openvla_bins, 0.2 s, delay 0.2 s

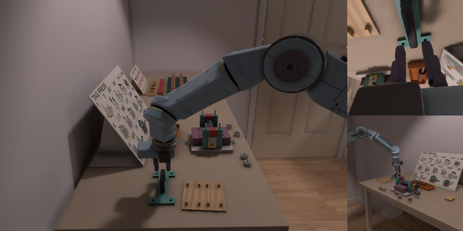R -22 154 776, 3 81 58, -100 2 2, 23. Base. Camera 529, -3 -91 -41

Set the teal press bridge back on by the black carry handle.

129 138 132 128 128 128 81 128 128 128
